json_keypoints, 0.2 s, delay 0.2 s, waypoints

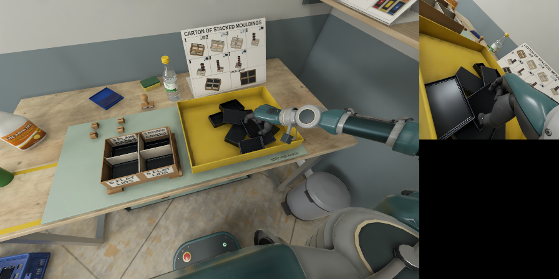R 481 -307 57, 26 12 -96, 76 58 28, 39, tips 15 10 124, 15 84 125, 6 44 74, -9 40 66, -21 39 60. Base. Camera 120 -24 578, 55 -14 -82, -26 -97 0
{"arm": {"points": [449.7, -321.9, 172.2, 458.2, -324.4, 49.0, 502.9, -290.1, 65.3], "thumb": [15.2, 10.0, 124.3], "index": [15.0, 83.6, 125.5], "middle": [6.3, 43.7, 74.0], "ring": [-9.5, 40.1, 66.0], "little": [-21.4, 39.1, 59.6]}, "base": [0.0, 0.0, 0.000]}

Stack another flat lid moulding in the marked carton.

{"arm": {"points": [451.1, -321.1, 169.7, 458.3, -324.2, 46.4, 503.2, -289.8, 62.1], "thumb": [15.2, 9.8, 124.4], "index": [15.5, 82.9, 125.2], "middle": [6.3, 43.9, 73.8], "little": [-21.4, 39.2, 59.5]}, "base": [0.1, 0.1, 0.000]}
